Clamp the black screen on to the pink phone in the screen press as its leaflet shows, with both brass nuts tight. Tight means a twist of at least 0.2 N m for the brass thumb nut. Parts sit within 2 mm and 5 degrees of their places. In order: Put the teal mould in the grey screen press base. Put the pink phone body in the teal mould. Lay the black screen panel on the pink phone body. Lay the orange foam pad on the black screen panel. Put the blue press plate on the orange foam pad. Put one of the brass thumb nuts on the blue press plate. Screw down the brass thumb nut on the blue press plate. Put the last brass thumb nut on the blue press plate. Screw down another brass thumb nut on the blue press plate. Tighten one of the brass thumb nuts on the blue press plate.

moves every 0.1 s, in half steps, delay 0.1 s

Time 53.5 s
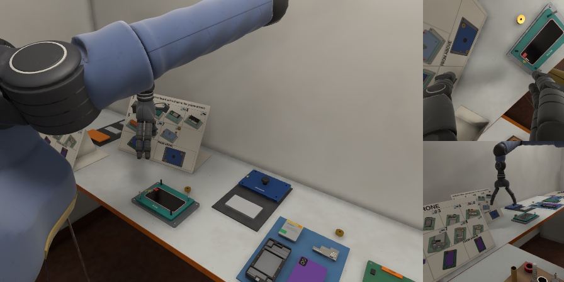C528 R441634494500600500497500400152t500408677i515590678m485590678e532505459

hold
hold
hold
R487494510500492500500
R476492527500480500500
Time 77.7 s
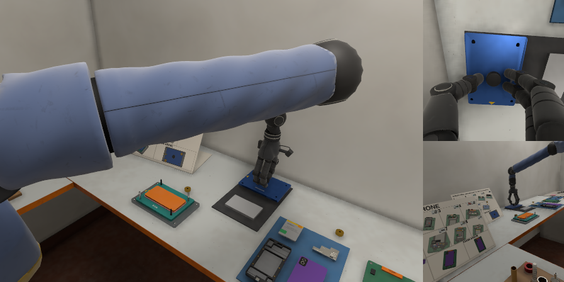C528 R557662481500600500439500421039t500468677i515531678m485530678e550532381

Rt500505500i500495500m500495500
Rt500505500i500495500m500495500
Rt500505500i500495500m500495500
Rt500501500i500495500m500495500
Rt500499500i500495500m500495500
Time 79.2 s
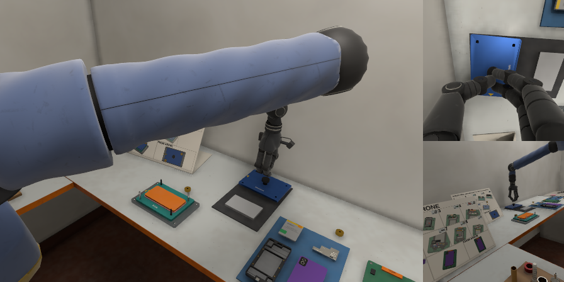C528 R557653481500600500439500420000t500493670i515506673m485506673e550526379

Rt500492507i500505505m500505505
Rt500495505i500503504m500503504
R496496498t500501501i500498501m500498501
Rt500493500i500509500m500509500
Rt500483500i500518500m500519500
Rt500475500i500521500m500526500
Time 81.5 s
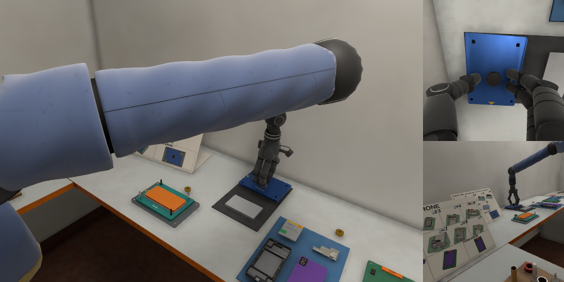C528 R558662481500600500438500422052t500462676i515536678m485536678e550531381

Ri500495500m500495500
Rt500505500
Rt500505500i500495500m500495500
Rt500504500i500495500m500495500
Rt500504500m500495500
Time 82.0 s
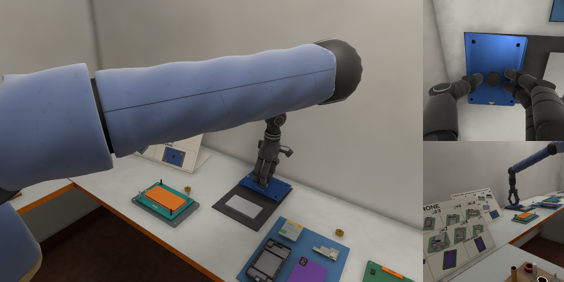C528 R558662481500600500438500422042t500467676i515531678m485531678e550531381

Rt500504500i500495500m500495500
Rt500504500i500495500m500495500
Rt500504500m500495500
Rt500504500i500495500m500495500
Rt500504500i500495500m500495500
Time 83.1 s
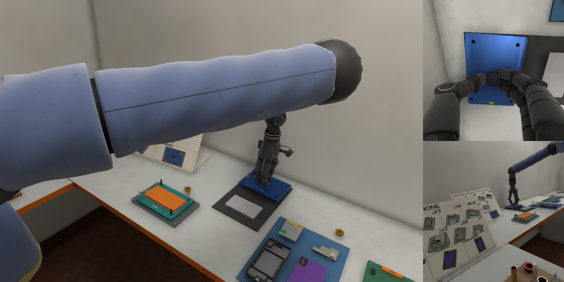C528 R558662481500600500438500422022t500475676i515520678m485519678e550531381

R497490497t500525490i500481493m500482493
R497482497
R496466498t500524490
R497454501i500480492
R497452501
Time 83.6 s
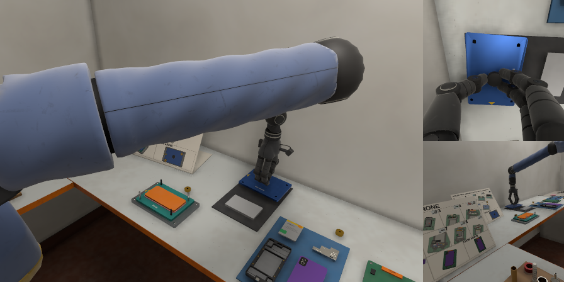C528 R558660481500600500438500422019t500478676i515520678m485519678e550530380

R496462498
R496476498
hold
hold
R493486497
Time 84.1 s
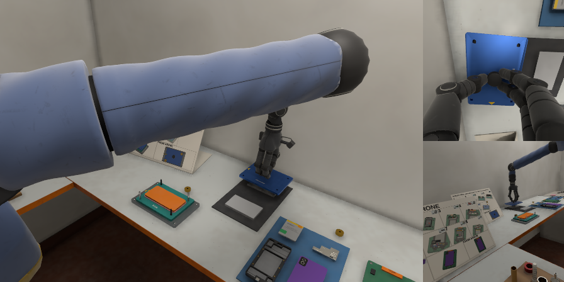C528 R557653481500600500438500422019t500477676i515520678m485519678e550527379

R481476494
R451470487e503488493
R425472478e505488487
R400480470500498500500e505492487
R383490465e505500489
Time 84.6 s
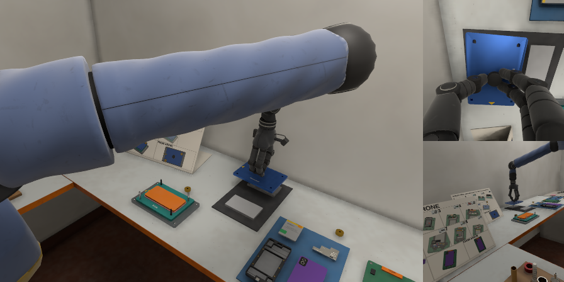C528 R549649478501600501437501422019t500477676i515520678m485519678e551524376

R376492464e502500496
R376492464499498502500e499502502
R376492464e497502507
R376492464499498502500e494504515
R376492466e491504522
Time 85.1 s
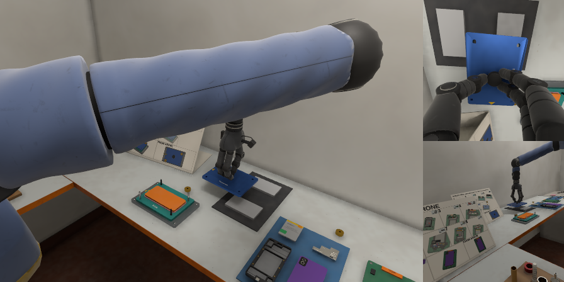C528 R517648469501600501439501421019t500478676i515520678m485518678e552522374

R376494466497498501500e488502530
R376494464497496501500e483502536
R376492464e479500541
R376492466499498502500e477504545
R380492466e474504548
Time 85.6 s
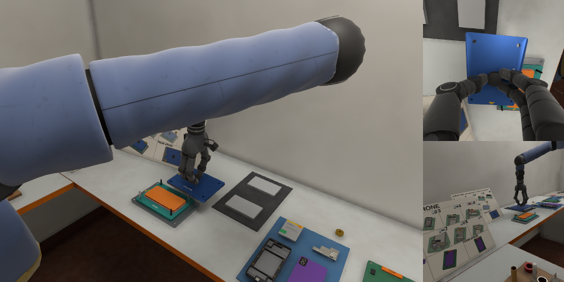C528 R485648460501600500441501420019t500478676i515520678m485518678e548522383

R394498469499498502500e475506546
R413504475e477508540
R446508484
R473508491
R493502497
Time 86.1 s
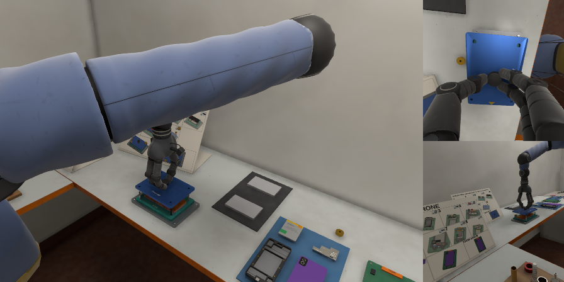C528 R460649453501600501441501419019t500478676i515520678m485518678e541523395

R496498498
hold
hold
hold
hold
R500494500
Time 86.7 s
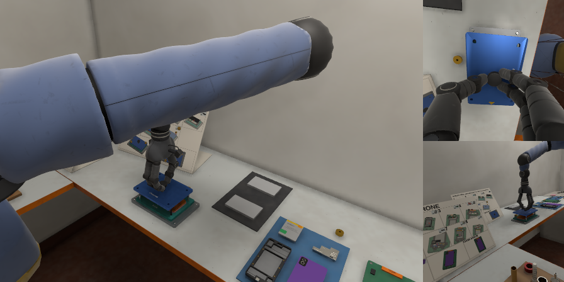C528 R460650453500600500441500419019t500478676i515520678m485518678e541524395

R502496501498498499500
R502500501497498501500
R503502499497498501500
R503504499497498501500
R500504500
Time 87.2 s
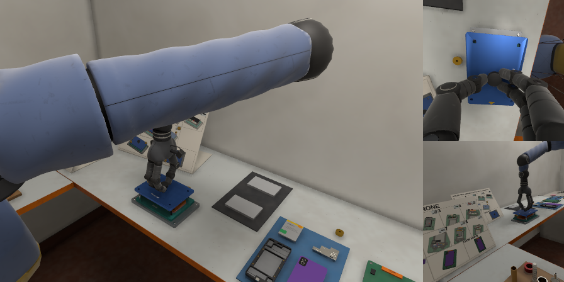C528 R461651453499600498443498418019t500478676i515520678m485518678e541525395

R498502499
R498500499
hold
hold
hold
R496500498
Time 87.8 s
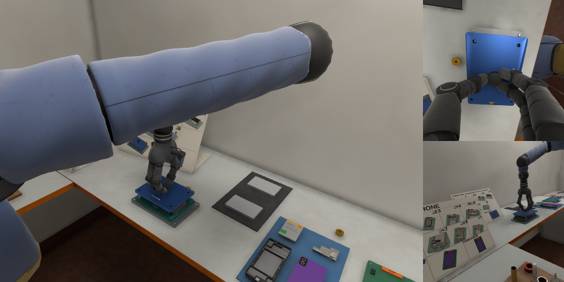C528 R461653453499600498443498418019t500478676i515520678m485518678e541526395

R496506498
R498514499t500522491i500479491m500481492
R498518499
R496514498
R498508499t500517494i500484494m500486495
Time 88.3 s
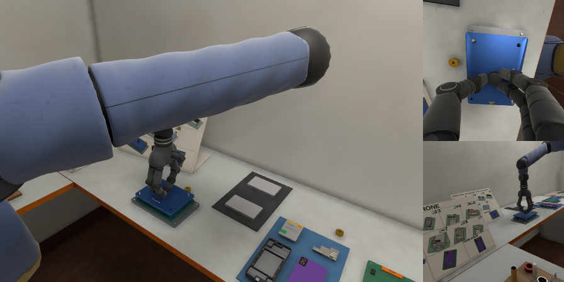C528 R461657453499600498443498418019t500477676i515520678m485518678e541528396

Rt500506498i500495498m500495498
Rt500499500i500501500m500501500
Rt500498500i500502500m500502500
Rt500497500i500503500m500503500
Rt500496500i500504500m500504500
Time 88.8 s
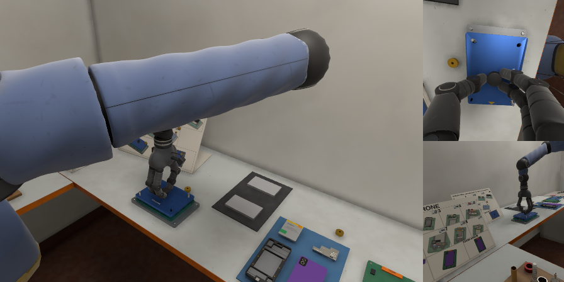C528 R461658453499600498443498418024t500475676i515522678m485520678e541529396

Rt500489500i500512500m500514500
R496498498t500491500
Rt500494500i500508500m500509500
hold
hold
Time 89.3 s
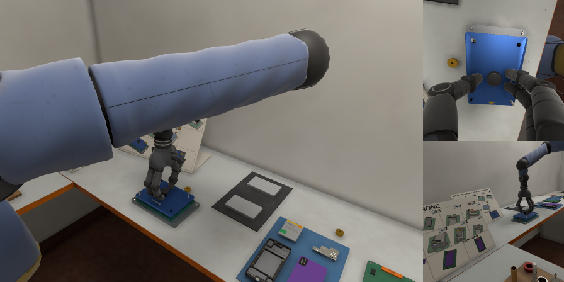C528 R461658453499600498443498418046t500465676i515534678m485534678e541529396

hold
R498488499500498500500
R501476503500492500500t500503500i500497500m500497500
R509468510500474500500t500505499i500495499m500495499e500474496
R516468519500454500500t500503500i500497500m500497500e500470496
R525478528500434500500t500506499i500494499m500495499e500472496
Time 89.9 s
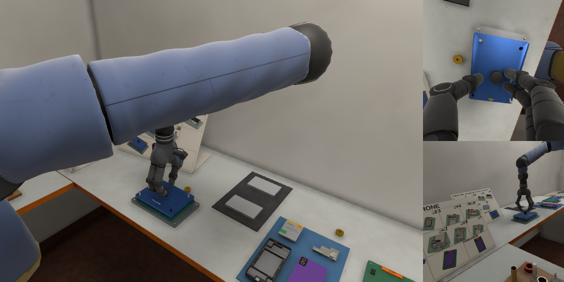C528 R463653455499600498454498411040t500468676i515531678m485531678e541526395

R532488533503420499500t500499500i500500501m500501500
R534490538503414499500i500501500m500501500
R533492535502414501500t500497501i500502500
R533494535502414501500t500499501e496480500
R533494535502414501500
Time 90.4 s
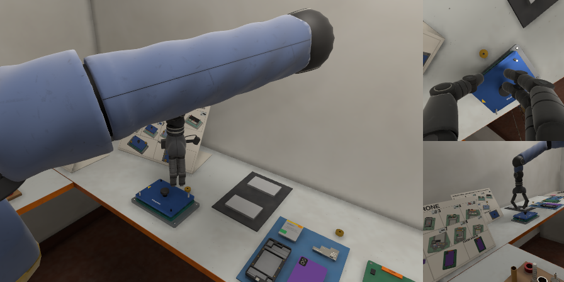C528 R472651464500600499526499403040t500468676i515530678m485530678e540520395

R531498534502418501500
R528508531502428501500
R521522522502446501500
R509538510500470500500e495516513
R503542503501488498500
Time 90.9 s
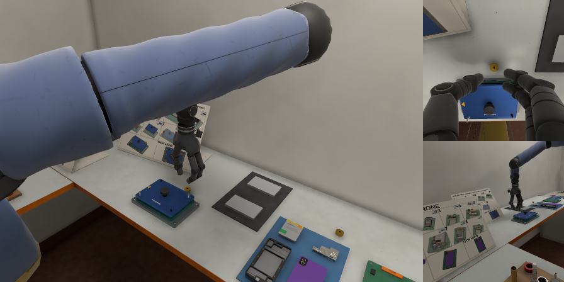C528 R479655472499600500578500437040t500468677i515530678m485530678e539518396

R498534499
R496520498
hold
R498498499
hold
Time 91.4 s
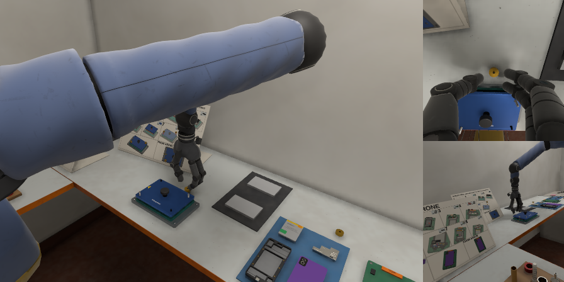C528 R479661472500600500580500439040t500468677i515530678m485530678e538521399

hold
R498502499
R497510501
R497518501
R499522502
R499524502
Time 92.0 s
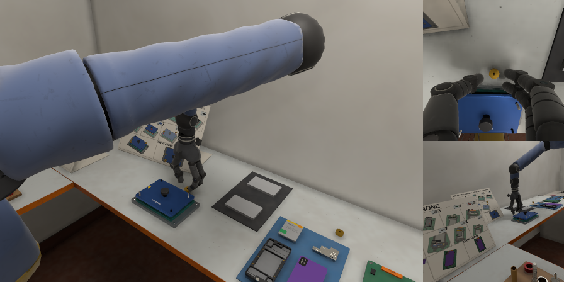C528 R479664472500600500580500439040t500468677i515530678m485530678e538523399

R498522499
R498514499
R498506499
R498502499
hold
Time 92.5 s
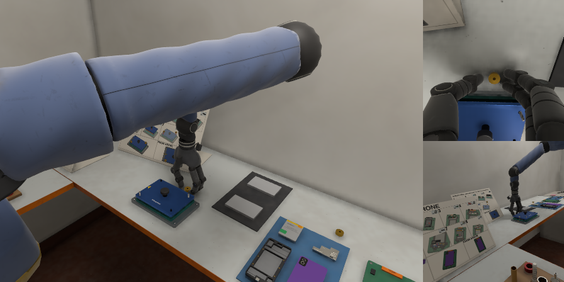C528 R480669473500600500580500439040t500468677i515530678m485530678e537526401

hold
R496498498500498500500t500505500i500496500m500497500
Ri500495500m500496500
R498498499500500500500t500505500
Rt500505500i500495500m500496500
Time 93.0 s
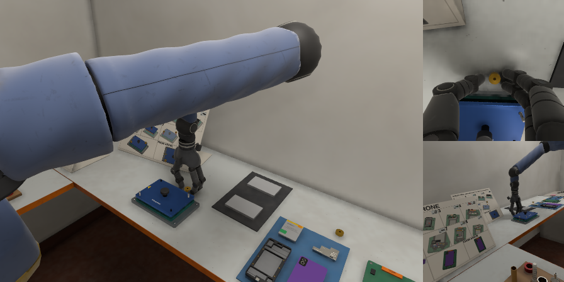C528 R479669473500600500580500440033t500472677i515527678m485528678e537527400

Rt500505500i500495500m500496500
Rt500505500m500496500
Rt500505500i500495500m500496500
Rt500505500i500495500m500496500
Rt500505500m500496500
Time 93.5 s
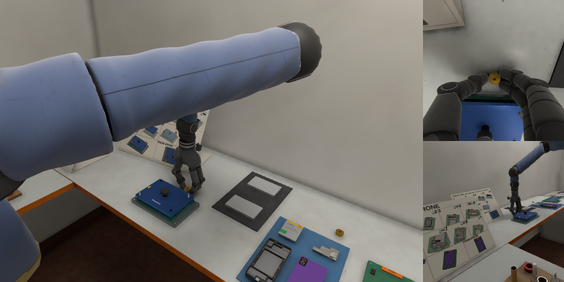C528 R480669473500600500580500440020t500478677i515521678m485522678e538527400

Rt500505500i500495500m500496500
Rt500500499i500501500m500496501
Rt500503499i500498499m500499500
Rt500506497i500496498m500497498
Rt500510497i500493498m500495498
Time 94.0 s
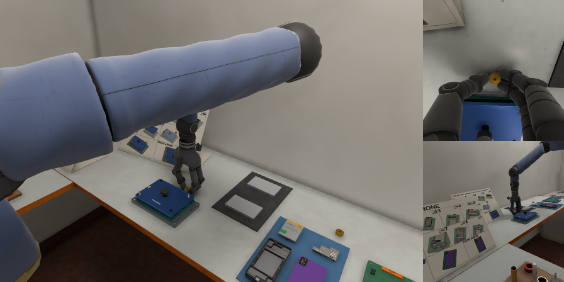C528 R480669473500600500580500440016t500480677i515519678m485520678e538527400

Ri500493498m500495498
hold
R497492497t500508497m500494498
R497484497
R498464499
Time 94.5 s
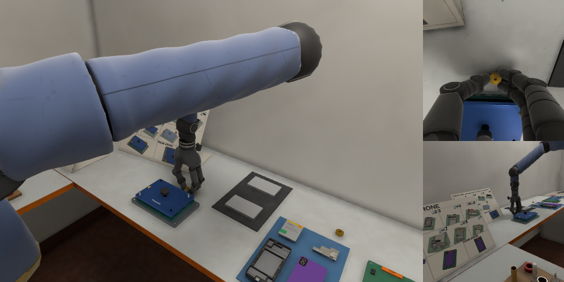C528 R480669472500600500580500440014t500482676i515518678m485520678e538527400

R496446500
R490432498500496500500e499460491
R482430492500488500500e497454492
R460440481500468500500
R436460467498450499500
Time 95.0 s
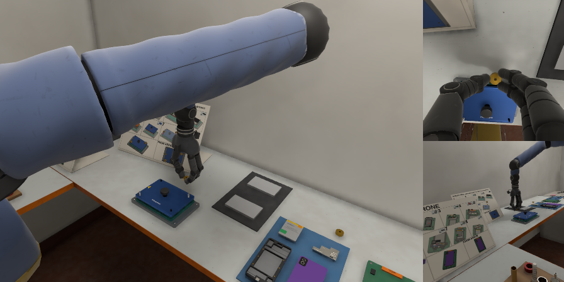C528 R477654471500600501584501445014t500482676i515519678m485520678e538518398

R412478455498434499500
R399488452500422500500
R394492448500416500500e464480539
R395494446498418499500e457480547
R404496450497426501500e458488545
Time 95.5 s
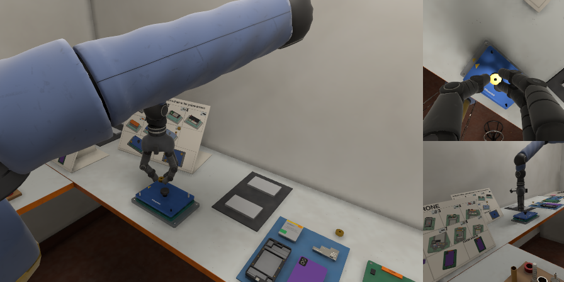C528 R453650459501600501600499509014t500482676i515519678m485520678e531510405

R419502460497438501500e464498539
R446512473499458502500e479508526
R469520485499478502500
R488518493499490502500
R495512496
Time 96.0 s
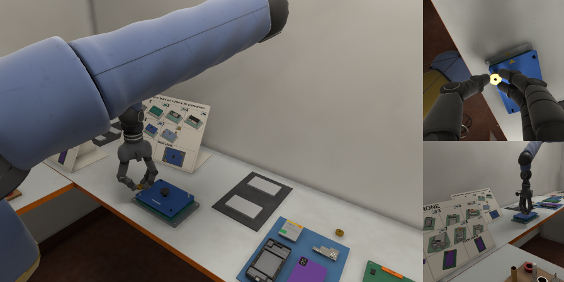C528 R438653451500600500588500548014t500482676i515519678m485520678e522509415

hold
R498500499
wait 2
R496498498
R496498498500498500500
R496500498500496500500
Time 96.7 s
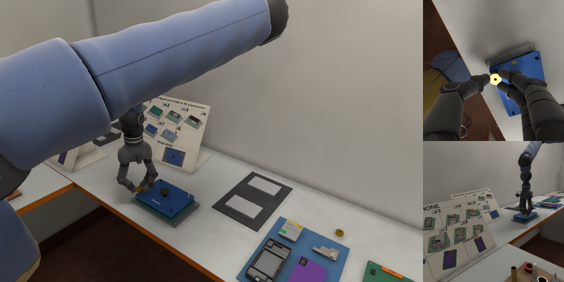C528 R438655451500600500587500549014t500482676i515519678m485520678e522511415

R496500500501494498500
R494504500
R496506498500498500500
R497506497
R498502499
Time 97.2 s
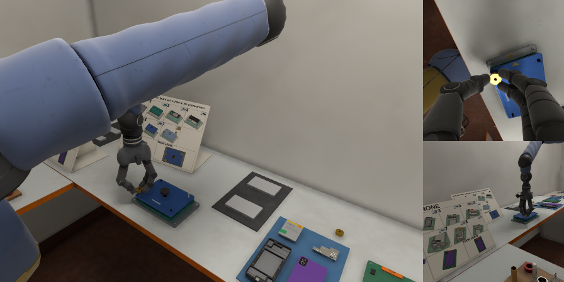C528 R438656451500600500586500552014t500482676i515519678m485520678e521512416

R498500499
hold
R496498498
hold
Rt500505498i500494498m500495498
R498498499t500502499i500498499m500498499
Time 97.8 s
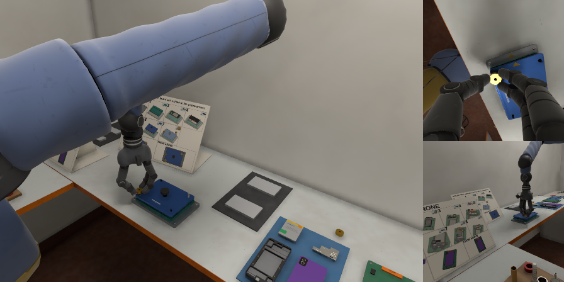C528 R438657451500600500585500552014t500482676i515519678m485520678e521512416

R498500499t500499500i500501500m500501500
Rt500498500i500502500m500503500
Rt500497500i500504500m500504500
Rt500496500i500504500m500505500
Rt500495500i500504500m500503500
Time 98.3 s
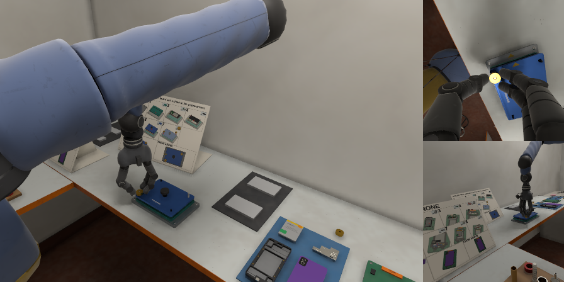C528 R438657451500600500585500552020t500479677i515521678m485522678e521513416

Rt500496500m500501500
hold
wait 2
R498500499
R500504500
R500506500
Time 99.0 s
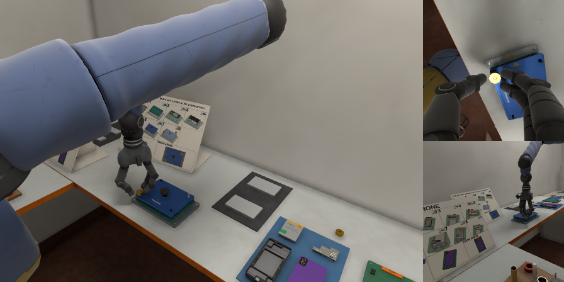C528 R438657451500600500585500552027t500474677i515524678m485525678e521513416

R500506500
hold
hold
hold
R498500499t500505500i500495500m500496500
R499500497
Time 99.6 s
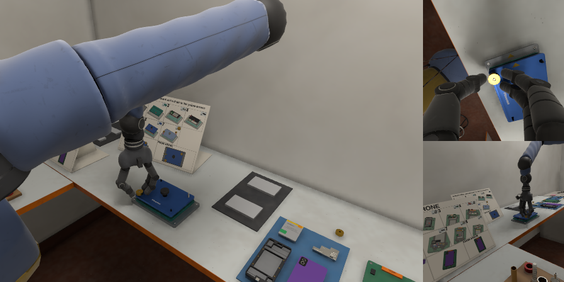C528 R438659452500600500585500552027t500474677i515524678m485525678e522514416

Rt500505500i500495500m500496500
R496498498500506500500t500505500i500495500m500496500
R496498500500540500500t500500499i500495500m500496500
R497498501501576498500t500499500i500495500m500496501e510516496
R499498502501594498500t500501499i500499499m500501500
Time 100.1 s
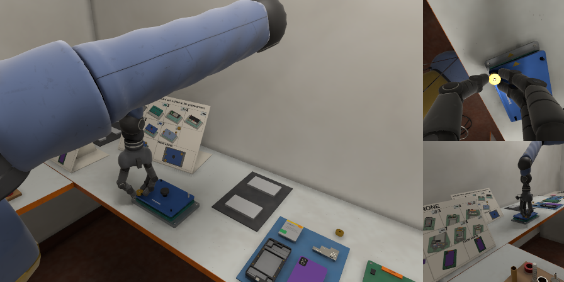C528 R438659451500600500591500542017t500479677i515518678m485519678e522515416

R498498499500596500500t500507498i500498499m500498499e509520495
R496498498500598500500t500512496i500495497m500495497
R498498499501598498500t500515495i500492497m500492497
R498498499501598498500e511524494
R499498497500596500500
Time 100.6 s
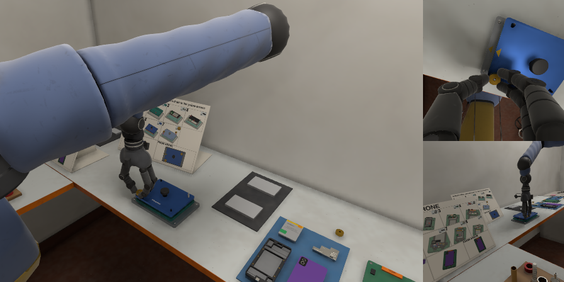C528 R438659452500600500590500456014t500480676i515517678m485517677e524520415

R499498497500596500500e509520493
R499498497500598500500t500512495
R499498497501598498500
R499498497501596498500e512520492
R497498497500598500500
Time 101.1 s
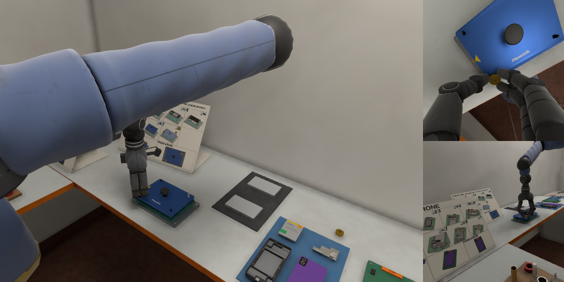C528 R438659452500600500522501402014t500480676i515517678m485517677e527526414

R498498495500598500500e510518491
R498498495500596500500
R497498497500596500500
R497498497500598500500e504520495
R497498497500598500500
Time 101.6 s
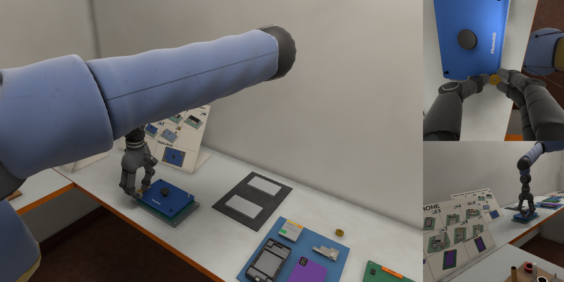C528 R439659452500600501438500422014t500480676i515516678m485517677e529530412

R495498496500596500500
R495498496500598500500e504520495
R495498496501598498500
R494498498501596498500
R494498498500596500500e510518491
